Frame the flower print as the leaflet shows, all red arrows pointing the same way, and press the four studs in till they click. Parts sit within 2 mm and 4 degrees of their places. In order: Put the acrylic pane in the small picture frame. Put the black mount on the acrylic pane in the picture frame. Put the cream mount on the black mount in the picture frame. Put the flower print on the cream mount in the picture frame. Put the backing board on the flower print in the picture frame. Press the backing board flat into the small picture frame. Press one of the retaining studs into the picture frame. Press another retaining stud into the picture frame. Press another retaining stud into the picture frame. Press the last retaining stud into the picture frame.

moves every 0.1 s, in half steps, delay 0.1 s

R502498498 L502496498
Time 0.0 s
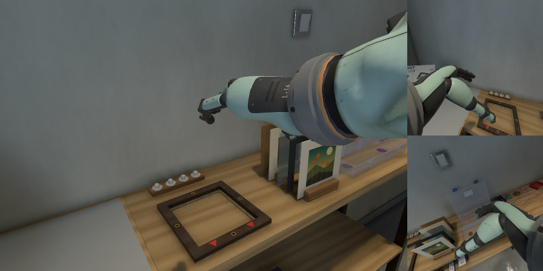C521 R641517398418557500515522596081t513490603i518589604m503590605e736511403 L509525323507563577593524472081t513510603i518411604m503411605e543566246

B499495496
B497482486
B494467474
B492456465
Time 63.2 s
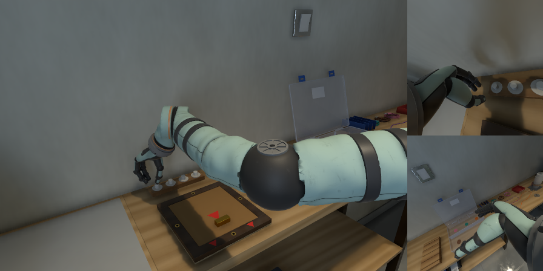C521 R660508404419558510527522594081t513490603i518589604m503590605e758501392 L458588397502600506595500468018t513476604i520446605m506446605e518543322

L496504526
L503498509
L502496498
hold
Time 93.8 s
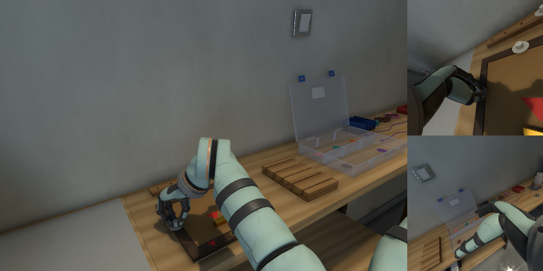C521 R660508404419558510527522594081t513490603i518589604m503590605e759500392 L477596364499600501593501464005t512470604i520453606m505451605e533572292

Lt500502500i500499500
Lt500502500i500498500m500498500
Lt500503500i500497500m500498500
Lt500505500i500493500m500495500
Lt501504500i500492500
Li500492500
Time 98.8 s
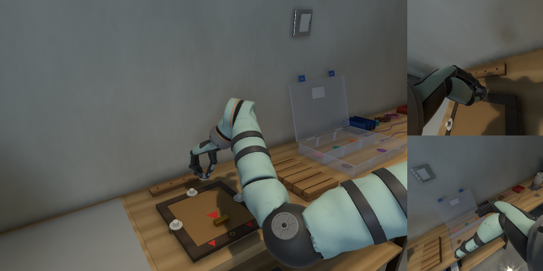C521 R660508404419558510527522594081t513490603i518589604m503590605e758501392 L494588398499600501595501469006t513470604i520451605m506453605e528571324

L532494398498506498500
L530498396496506499500
L528500395496506499500
L528506397498506498500
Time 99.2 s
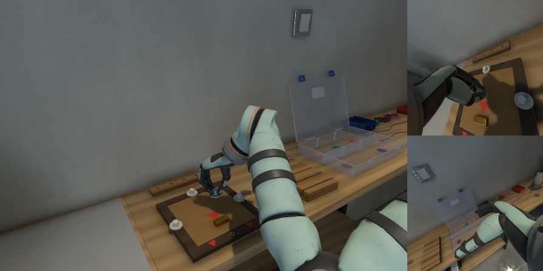C521 R661508404419558510527522594081t513490603i518589604m503590605e758501392 L500587376499600501594501465006t513470604i520451605m506453605e531574303

L525510403498504498500
L520510420498502500500
L514510442498502500500
L507506469
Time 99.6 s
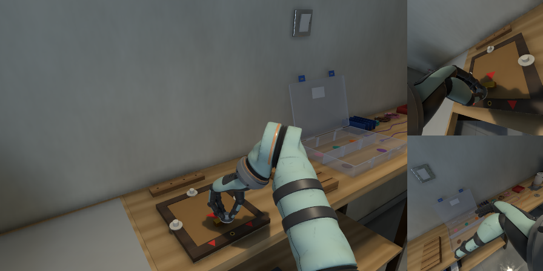C521 R661508404419558510527522594081t513490603i518589604m503590605e758501392 L505589358499600501592501462006t513470604i520451605m506453605e540577284

L502500488
hold
hold
L506506501t499491497e507510505
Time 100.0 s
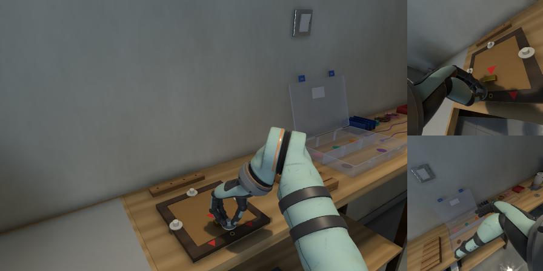C521 R661508404419558510527522594081t513490603i518589604m503590605e758501392 L506590355500600500592500462006t513470604i520451605m506453605e543578280

L512514502e511516506
L510514500
L506512499
L504506499
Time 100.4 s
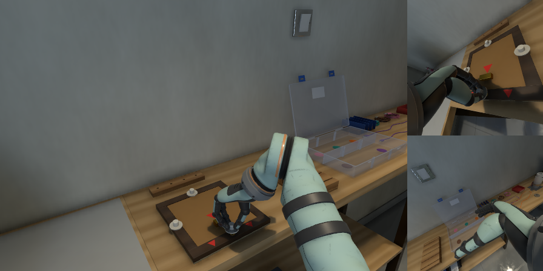C521 R661508404419558510527522594081t513490603i518589604m503590605e758501392 L507593356500600500592500462006t512470604i519451605m506452605e545580281

L502500498
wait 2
L500498498
L500502498
L502506498
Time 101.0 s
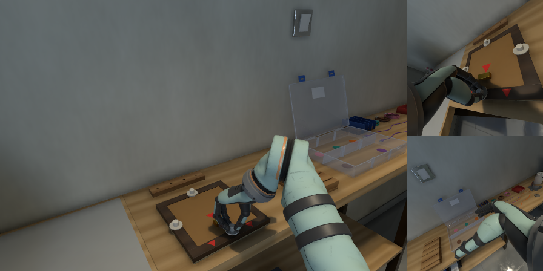C521 R661508404419558510527522594081t513490603i518589604m503590605e758501392 L507594356500600500592500462006t512470604i519452605m506452605e545581280

L502508498
hold
Lt501491498
hold
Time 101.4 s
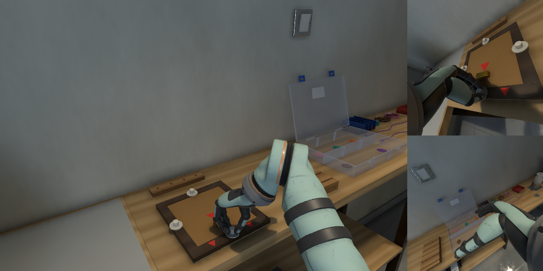C521 R661508404419558510527522594081t513490603i518589604m503590605e758501392 L507596356500600500592500462006t511470604i519452605m506452605e546581280

hold
L500502498
L500508498
L502514498
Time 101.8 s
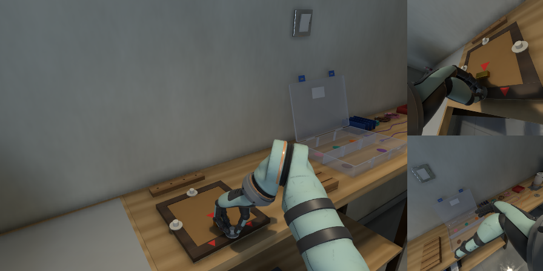C521 R661508404419558510527522594081t513490603i518589604m503590605e758501392 L507596356500600500592500462006t512470604i519452605m506453605e547582280

L500522498
L500524498t502490497
L498526498
L498526500
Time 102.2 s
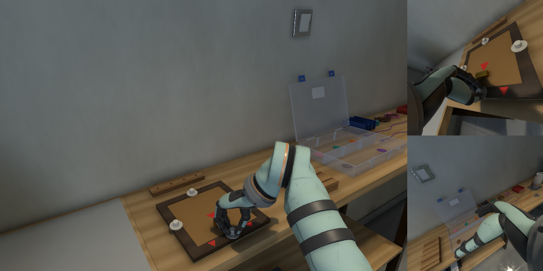C521 R662508404419557510527522594081t513490603i518589604m503590605e758501392 L508596356499600501592501462006t512469604i520451605m506452605e547582280

L498524500
L498516500
L498506498
L498498498
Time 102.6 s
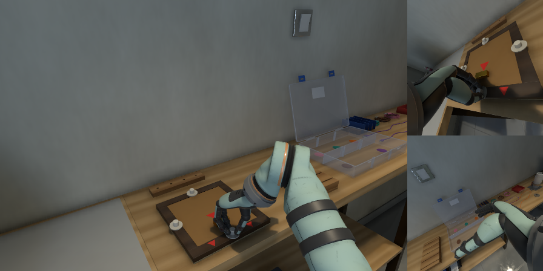C521 R661508404419557510527522594081t513490603i518589604m503590605e758501392 L508596356499600500592501462006t512470604i519451605m505452605e547582280

L500490498
L500490498
hold
hold
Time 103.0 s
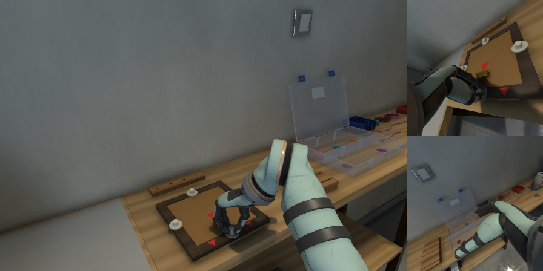C521 R660508404419558510527522594081t513490603i518589604m503590605e758501392 L507596356500600500592500462006t512470604i520451605m506452605e546581280

L502494498
hold
L502498498
L502502498t501492498i500504499m500504499
Lt500497499i500501499m500501499
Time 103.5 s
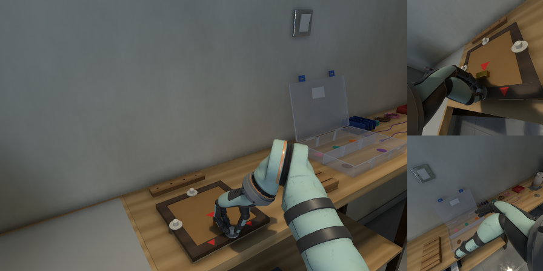C521 R660508404419558510527522594081t513490603i518589604m503590605e758501392 L507596356500600500592500462006t512470604i520451605m506452605e546581280

L500498498t500501500i500499500m500499500
Li499498500m500499500
Lt500502500i499498500m500498500
Lt500502500i500497500m500497500
Lt500505500i500496500m500495500
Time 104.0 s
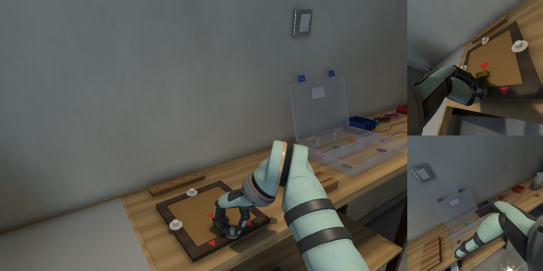C521 R661508404419558510527522594081t513490603i518589604m503590605e758501392 L507596356500600500592500462010t512472605i519449605m506450605e547582280

Lt500504500i500497500
Lt500502500
Lm500499500
L502494498t500502500i500498500m500497500
L502476498t501508500i500493500m500492500
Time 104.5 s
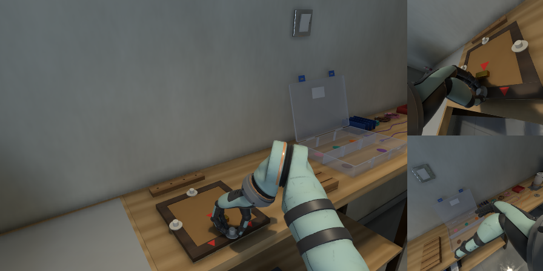C521 R661508404419558510527522594081t513490603i518589604m503590605e758501392 L507596356500600500592500462017t512476605i519446605m506446605e547582280

L502454498t501513500i501487500m500487500
L505432497t501517500i501484500m500484500
L509416495t500515500i500486500m500486500
L509408495i500491500e451432504
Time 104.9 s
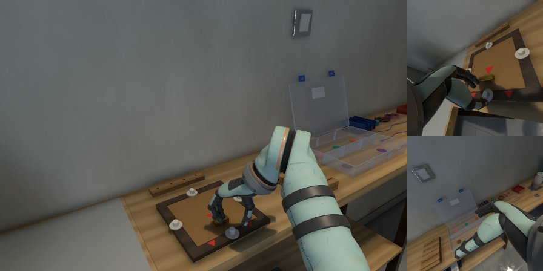C521 R661508404419558510527522594081t513490603i518589604m503590605e758501392 L508590356500600500592500462036t513485605i520436605m506436605e542576280

L509410495
L509426495
L507448497
L504472499
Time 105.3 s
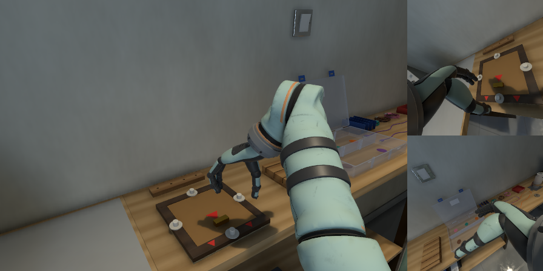C521 R661508404419558510527522594081t513490603i518589604m503590605e758501392 L509569355500600500592500462060t512497605i520425605m506425605e533561280

hold
L500496498
hold
hold
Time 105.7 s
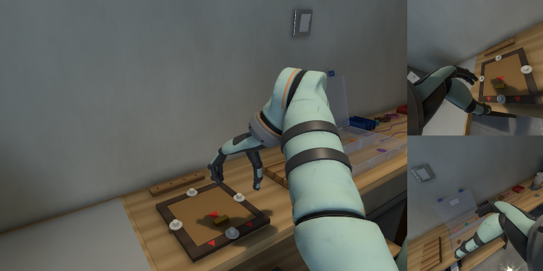C521 R661508404419558510527522594081t513490603i518589604m503590605e758501392 L510566355500600500592500462060t512497605i520425605m506425605e531557280

hold
hold
hold
hold
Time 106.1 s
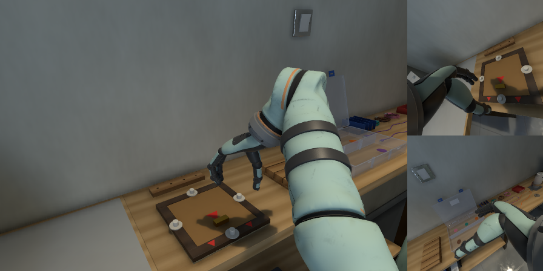C521 R661508404419558510527522594081t513490603i518589604m503590605e758501392 L510566355500600500592500462060t512497605i520425605m506425605e531557280

hold
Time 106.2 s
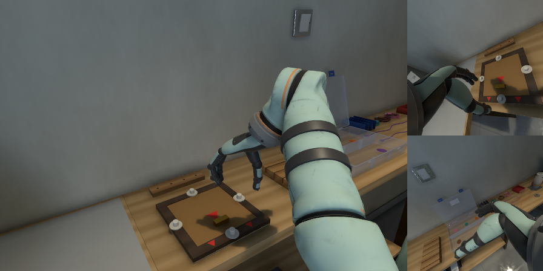C521 R661508404419558510527522594081t513490603i518589604m503590605e758501392 L510566355500600500592500462060t512497605i520425605m506425605e531557280

hold
hold
hold
hold
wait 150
done
